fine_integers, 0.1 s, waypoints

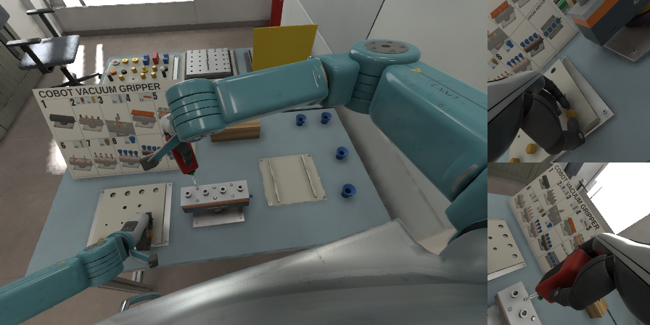R 416 21 271, 0 1 -100, 96 29 0, 35, tips 18 19 124, 23 70 125, 5 70 125. L 349 188 13, 0 0 -100, -98 17 0, 11, tips 18 -28 106, 18 -66 108, 6 -43 74. Base. Head -17 56. Camera 90 -21 673, 53 -17 -83, -30 -96 0
41580,2104,27108,-18659,-25151,-121,3528,1803,1949,12446,2299,6998,12540,545,6956,12508,34898,18849,1332,-20193,24060,-19,1111,1781,-2850,10602,1764,-6601,10811,610,-4321,7405,0,0,0,-3007,9771

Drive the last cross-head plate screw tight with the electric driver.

41415,1951,27839,-18850,-24985,-14,1969,1973,6142,10748,2074,4849,11837,545,5029,11627,34746,18834,1294,-20185,24062,-32,1150,1795,-2756,10691,1686,-6553,10835,577,-4337,7334,-78,-27,0,-2984,9755
